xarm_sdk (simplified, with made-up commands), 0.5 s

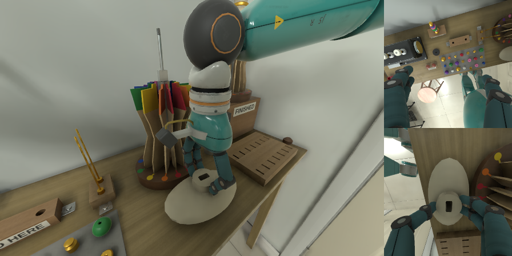R 363 -116 844, 0 0 -100, 97 24 0, 39, tips 0 -28 145, 12 29 146, -12 28 146. L 340 322 1127, 1 0 -100, 0 -100 0, 126, tips 0 75 145, 12 -74 147, -12 -74 147. Base. Head -19 27. Camera 194 -30 1054, 84 -29 -45, -32 -95 0
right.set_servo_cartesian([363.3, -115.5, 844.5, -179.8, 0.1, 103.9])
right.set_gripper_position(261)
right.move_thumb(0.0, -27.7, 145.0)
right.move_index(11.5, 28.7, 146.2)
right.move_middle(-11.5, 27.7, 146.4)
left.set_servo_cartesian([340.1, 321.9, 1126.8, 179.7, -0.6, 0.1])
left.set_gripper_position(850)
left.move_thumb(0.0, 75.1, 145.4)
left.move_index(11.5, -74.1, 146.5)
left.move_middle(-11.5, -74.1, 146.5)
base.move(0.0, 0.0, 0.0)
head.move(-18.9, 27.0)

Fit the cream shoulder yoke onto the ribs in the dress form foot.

right.set_servo_cartesian([363.8, -116.8, 921.9, -179.9, 0.1, 105.2])
right.set_gripper_position(160)
right.move_thumb(0.0, -6.6, 137.2)
right.move_index(11.5, 10.7, 141.3)
right.move_middle(-11.5, 10.7, 141.5)
left.set_servo_cartesian([340.0, 322.0, 1126.5, 179.7, -0.6, 0.1])
base.move(-0.1, -0.1, 0.0)
head.move(-18.8, 26.9)
